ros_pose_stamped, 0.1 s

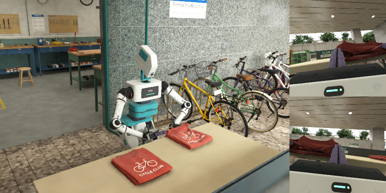R 531 -125 835, 86 19 47, 21 -98 0, 3. L 529 116 834, 86 -19 47, -21 -98 0, 4. Base. Camera 1959 -1408 1741, -77 57 -30, 59 81 2
right_pose: {position: {x: 0.5313, y: -0.1253, z: 0.8351}, orientation: {x: -0.510, y: -0.054, z: -0.854, w: 0.092}}
right_gripper: {position: 0.0031}
left_pose: {position: {x: 0.5295, y: 0.1163, z: 0.8341}, orientation: {x: 0.512, y: -0.055, z: 0.852, w: 0.089}}
left_gripper: {position: 0.0039}
base: {forward: 0.0000, left: 0.0000, turn_left: 0.000}

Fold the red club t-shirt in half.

right_pose: {position: {x: 0.5356, y: -0.1253, z: 0.8351}, orientation: {x: -0.510, y: -0.054, z: -0.853, w: 0.091}}
right_gripper: {position: 0.0021}
left_pose: {position: {x: 0.5344, y: 0.1171, z: 0.8352}, orientation: {x: 0.513, y: -0.055, z: 0.852, w: 0.088}}
left_gripper: {position: 0.0024}
base: {forward: 0.0001, left: 0.0000, turn_left: 0.000}
